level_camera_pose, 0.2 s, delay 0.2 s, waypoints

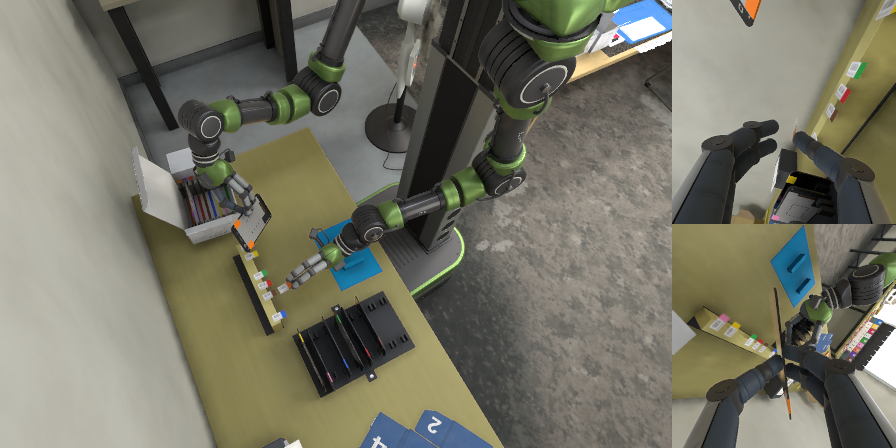R -220 940 526, 56 68 -47, 78 -62 3, 0, tips 0 -8 145, 12 6 146, -12 6 147. L -102 1041 375, -78 -4 -63, -15 98 13, 16, tips 0 18 145, 12 -14 146, -12 -14 147. Base. Camera 1963, 0 89 46, 100 0 0
R445735381556568453578438503000t500500500i500500500m500500500 L474760344422496437485598513016t500500500i500500500m500500500 B500500500

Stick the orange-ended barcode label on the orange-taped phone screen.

R445739373556568452578438503000t500518491i500484492m500483492 L478749351432492427460588527015t500498500m500501500 B500501500
